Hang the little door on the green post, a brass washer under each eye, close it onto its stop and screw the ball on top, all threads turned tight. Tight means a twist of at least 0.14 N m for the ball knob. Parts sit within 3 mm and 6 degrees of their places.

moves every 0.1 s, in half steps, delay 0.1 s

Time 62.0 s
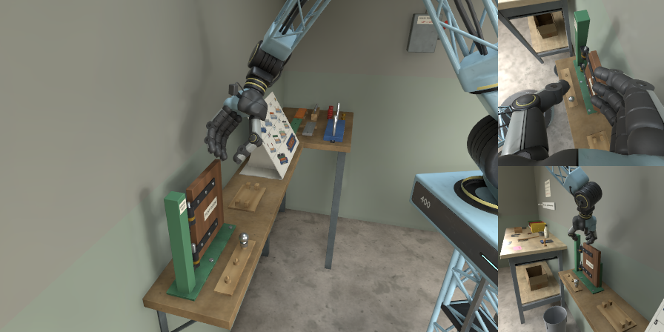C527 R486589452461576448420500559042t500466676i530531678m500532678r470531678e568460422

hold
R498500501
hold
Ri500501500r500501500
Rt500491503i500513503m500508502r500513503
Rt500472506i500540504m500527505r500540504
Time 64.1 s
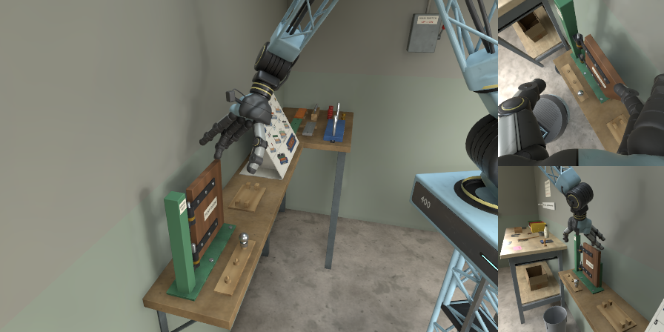C527 R489594452461582459442513580125t500423676i530624657m500572678r470623659e571458416

R509524498502536480500t500507500m500489500e493500469
R504526499502536480500t500508500m500489500
R504528499500534482500t500508500m500489500
R506528501500534482500t500509500m500488500
R503530497499536483500t500509500m500488500
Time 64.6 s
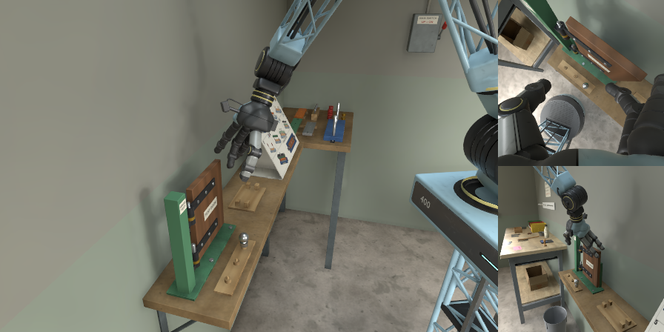C527 R491600452464588470468519593102t500432676i530624657m500557678r470623659e569457410

R503532497500536484500t500509500m500490500
R503534497500536484500t500509500m500495500
R502536499502536483500t500509500m500497500
R500536497502536483500t500509500m500498500
R502538496500536484500t500510500
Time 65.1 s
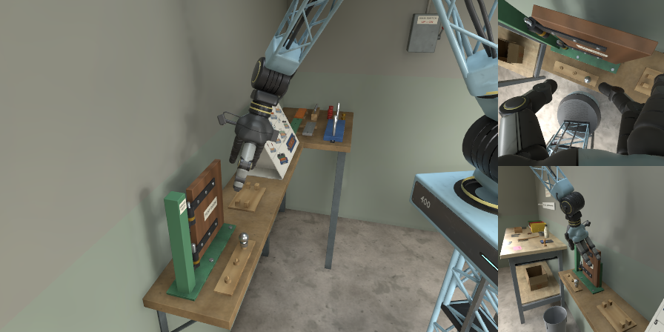C527 R492609452470593480505522597075t500445676i530624657m500543678r470623659e564460404

R502538496500536484500t500501500m500497500
R500538497501536486500t500503500i500497503m500492499r500500499e461528462
R499540496501536486500t500502500i500501500m500500499r500502498
R501540494501536486500t500505500m500502500
R502540496501538486500i500501499r500503497
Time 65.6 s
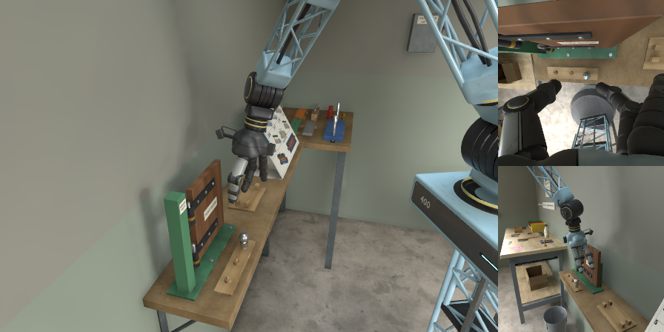C527 R493619451478597489538519590063t500452676i530624658m500538678r470621661e555466396

R502540496500538487500r500505496
R501542494501538489500
R502540496501536489500r500504496
R503540495503536487500i500502498r500501499
R503540495503538487500
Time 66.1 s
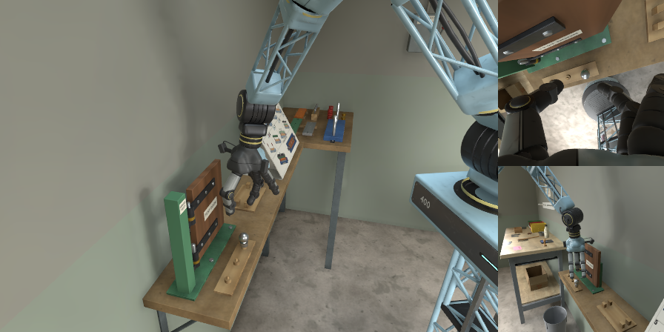C527 R493629450486599495567513573063t500455676i530623658m500541678r470625657e545475387

R501540494501538489500
R501540494501538489500
R502540496501538489500e460554461
R503540495501536489500e463554461
R503534495501530492500
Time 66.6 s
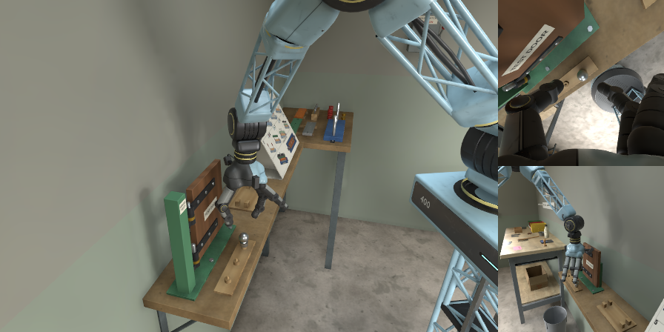C527 R494639449495600499588505547063t500456676i530623659m500541678r470625657e535487378

R502524499502522493500
R502512499502512496500
hold
hold
R501500502
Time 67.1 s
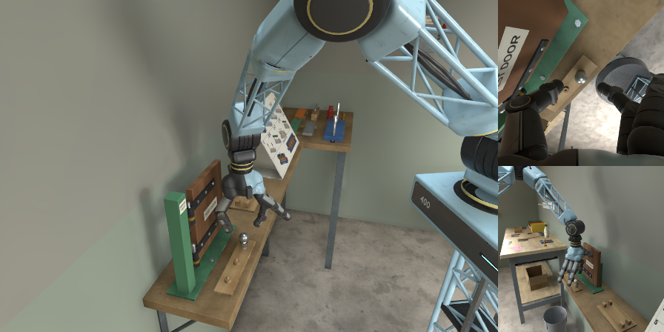C527 R494644448500600501595500531063t500456676i530623659m500541678r470625657e530494373

hold
hold
hold
R500510500t500504500i500502498m500497500
R500520500t500507500m500493500
R500532500t500510500m500490500
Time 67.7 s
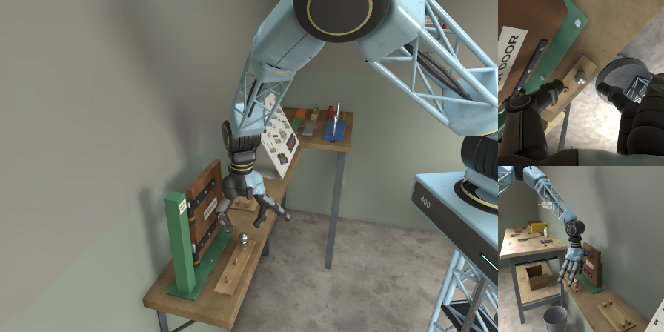C527 R494645449500600501595500531062t500456676i530623659m500541678r470625657e530495373

R500536500t500512500m500488500
R500536500t500512500m500488500
R500530500t500513500m500488500
R500522500t500502500m500499500
R498514501t500505498i500501499m500494498r500497502
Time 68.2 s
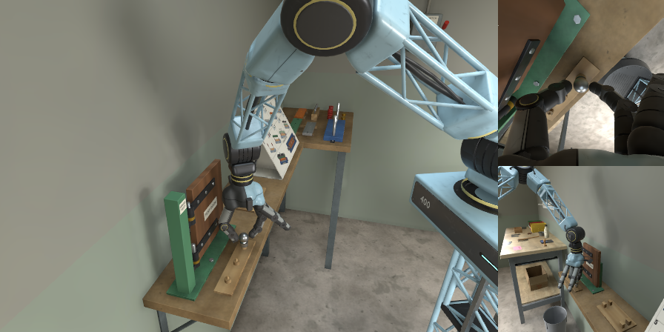C527 R494654449500600500595500531028t500473676i530622660m500524678r470625657e526499375

R498508501t500506498i500497502m500490497r500493506
Rt500509497i500493505m500487496r500493506
R500502500t500507498i500492506m500489497r500492506
Ri500495504r500492506
Ri500498501r500492506
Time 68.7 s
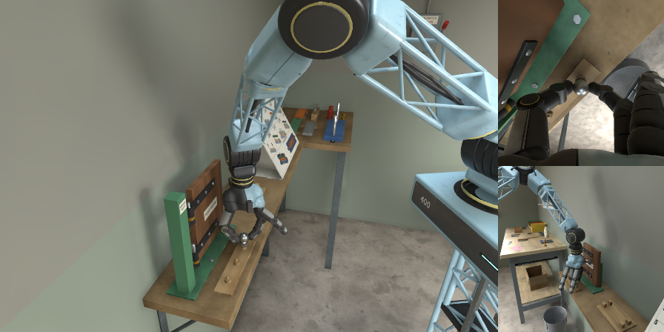C527 R494655449500600501595500531025t500474675i530611668m500522677r470617663e525500376

Rr500492505
Ri500499500r500492505
Rr500492505
Rr500492505
R500494500r500492504
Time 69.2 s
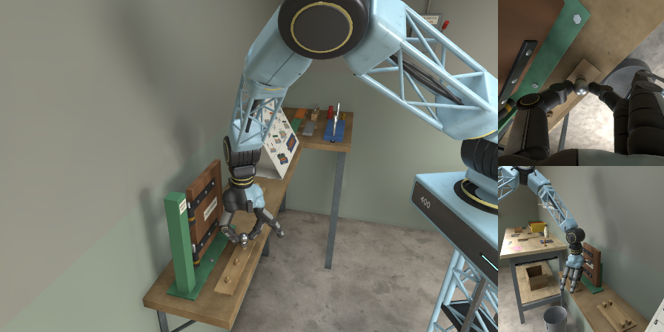C527 R494655449500600501595500531025t500474675i530602674m500522677r470605671e525500376

R500480500
R500464500
R500452497r500497501e521474485
R495438488497500500500e528468477
R488420473497498500500e540458467
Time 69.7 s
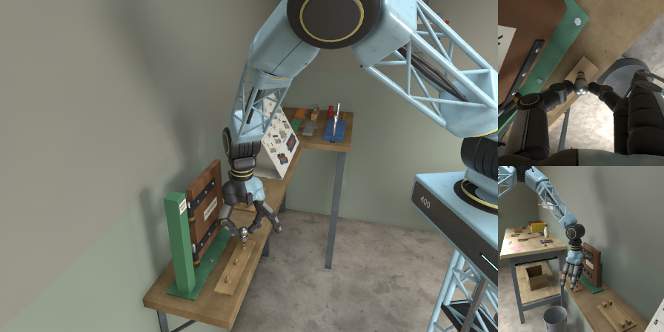C527 R494648448500600500595500531025t500474675i530601674m500522677r470596676e528497375

R482404463497496500500e552448462
R479398452497496500500e558446460
R472398448496496501500e558450460
R466398445
R458400449498496501500
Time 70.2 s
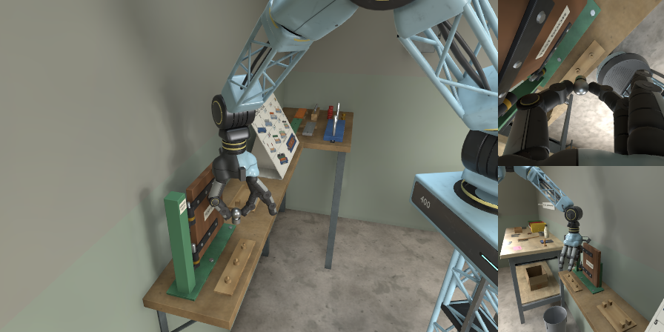C527 R489627439499600498594501533025t500474675i530601674m500522677r470595676e541484366

R449402451
R437406458
R427412462502502499500
R423422470503502497500
R424434477503504497500
